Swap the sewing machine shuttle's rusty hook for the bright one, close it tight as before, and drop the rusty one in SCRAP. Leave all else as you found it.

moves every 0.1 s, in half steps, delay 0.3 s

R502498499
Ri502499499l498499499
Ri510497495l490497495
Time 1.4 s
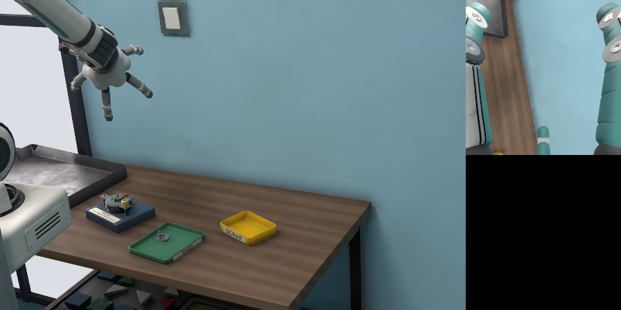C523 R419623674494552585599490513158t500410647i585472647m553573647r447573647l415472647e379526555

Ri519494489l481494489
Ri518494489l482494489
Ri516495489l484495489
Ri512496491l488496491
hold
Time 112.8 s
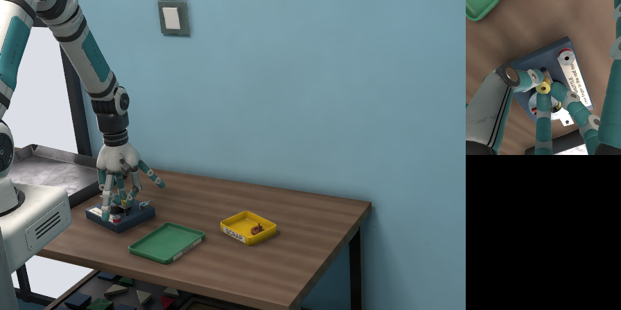C523 R417697665500600500425500566013t500486646i598468641m509512646r492512646l401468640e397551609

R502498499500604500500
R502498499500604500500
R500498497500606500500
R502498496500606500500
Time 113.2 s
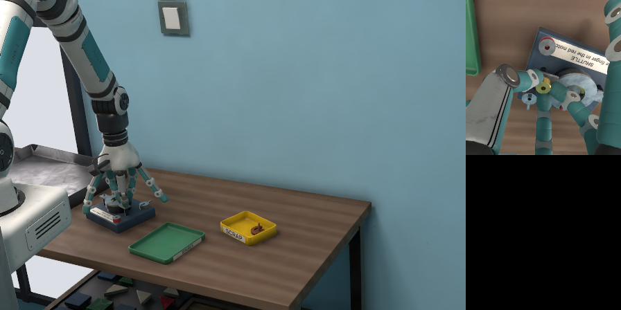C523 R417697665500600500493500600013t500486646i591471644m509511646r492512646l406469644e397551610

R503498497500604500500
R502498499500604500500
R500498497502606499500m494493495r502492496
R502498496502606499500
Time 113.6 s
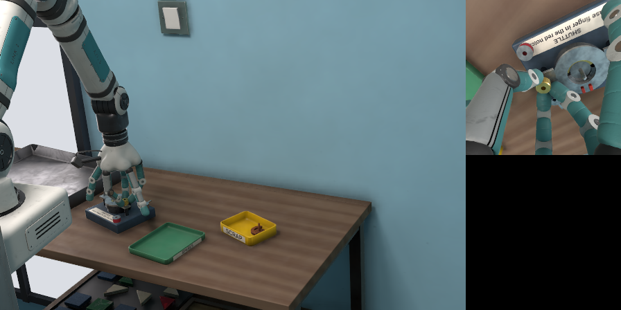C523 R417697665500600500565500576013t500486646i589471645m509511646r492512646l406469644e397551610

R502498496500604500500
R500498497500604500500
R500498497500606500500
R502498496500606500500
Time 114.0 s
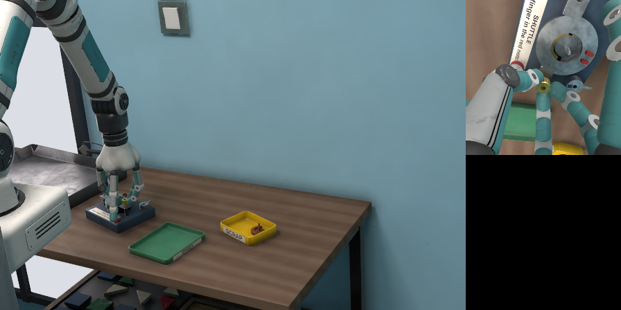C523 R417697665500600500600500508013t500486646i589471645m509511646r492512646l406469644e397551610

R502498496500604500500
R500498497500604500500
R500498497502606499500
R500498497502606499500
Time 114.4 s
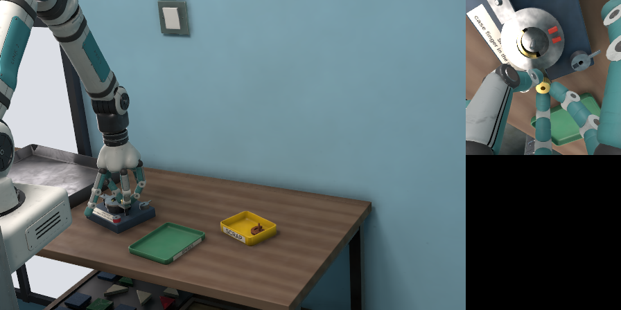C523 R417697665500600499576500435013t500486647i589471645m508511646r491512646l406469644e397551610

R500496497500602500500
R500498497500570500500
R500498497500528500500
hold
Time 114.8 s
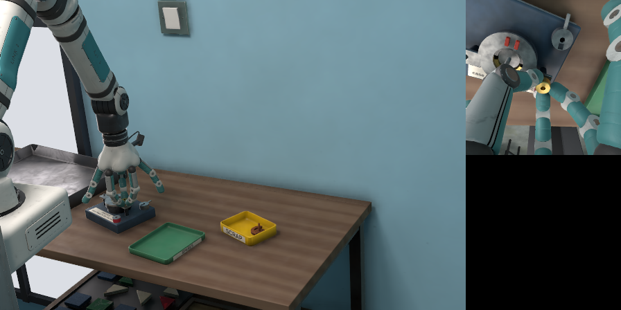C523 R417697665500600500508500400013t500486646i589471645m508511646r491512646l406469644e397551610

hold
Rt500509495m496494496r503494497l496499497
R500498497500498500500t500504498m498497499r501498499l498499499
R500498497500494500500t500499500m500501500r499500500l499500500
R500498497500486500500
R502498499500470500500m501501500r499501500
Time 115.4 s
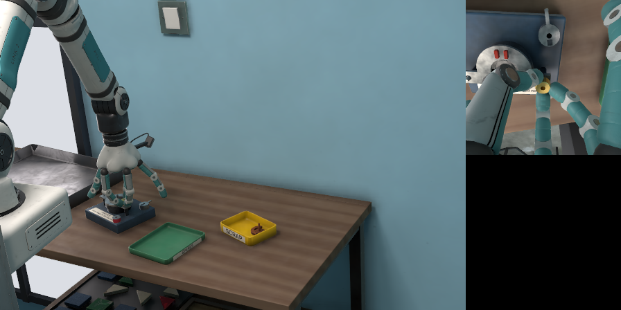C523 R417697665500600500487500401013t500486646i589471645m508511646r491512646l406469644e397551610

R502498499500450500500t500500499
R500498497501426502500t500497500i506498497m502502500r499503500l496498497
R500498497501406502500t500496500
R502498499500396500500t500497500
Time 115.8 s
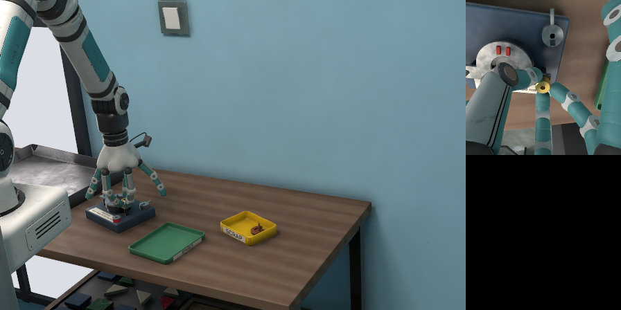C523 R417697665500600500498500400016t500484647i589471645m509513646r490512646l405469644e397551610

R502498499500394500500i510497494l491497494
R500498497500396500500i514495491m501501500l489497492
R500498497500396500500i514495490l490497492
R500498497500394500500i510497492l493498494
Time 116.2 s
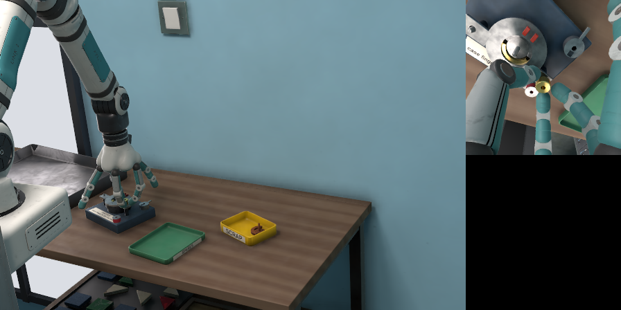C523 R417697665500600500559500420021t500481647i594470642m510515646r489515646l402468641e397551610

R502498499500394500500i506498495l496499496
R502498499501396502500
R502498499501396502500i502499498l494498494
R500498497500396500500l493498494
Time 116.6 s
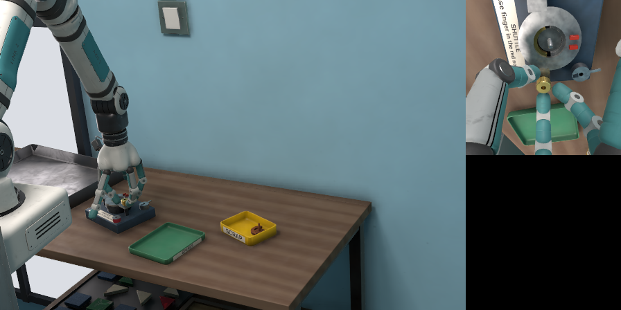C523 R417697665500600500599500485023t500480647i609465633m511515646r489515646l393465634e397551610

R500498497500396500500
R500498497500394500500i502499498l496499496
R503498497500394500500
R502498499500396500500l498499498
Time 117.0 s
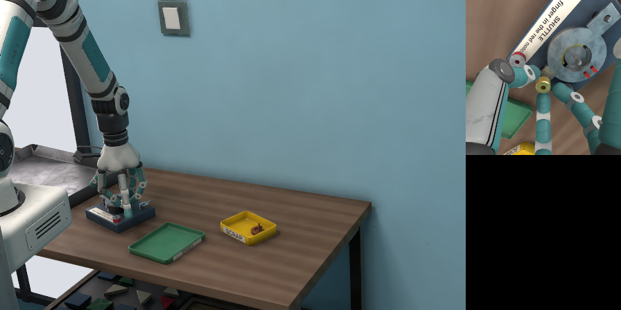C523 R417697665500600500581500559023t500480647i611464631m511516646r489515646l391465633e397551609

R500500497500396500500l498499498
R500500497500394500500l497499497
R500498497500394500500l499500499
R502498499500396500500
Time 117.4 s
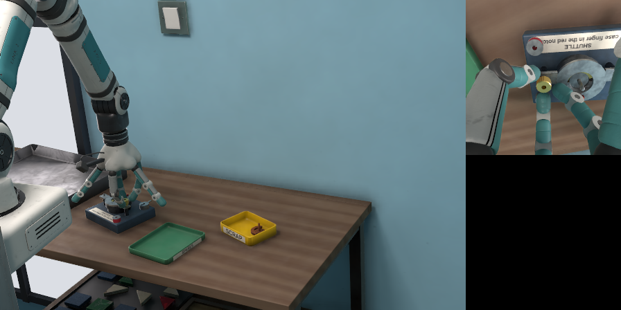C523 R417696665500600500516500599023t500480647i612463630m511516646r489515646l389464631e397551609

R502498499500396500500
R500498497500396500500
R500498497500396500500
R500498497500394500500
